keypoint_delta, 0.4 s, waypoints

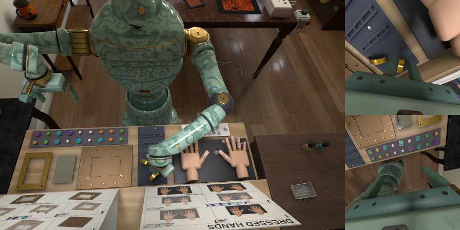R -389 637 397, 0 100 0, -100 0 -5, 110. L -8 852 192, 0 100 0, 70 0 -71, 29. Base. Camera 1682, 5 88 47, 100 -5 0

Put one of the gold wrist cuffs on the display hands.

R500500500 L501526498498500500500500502 B500500500
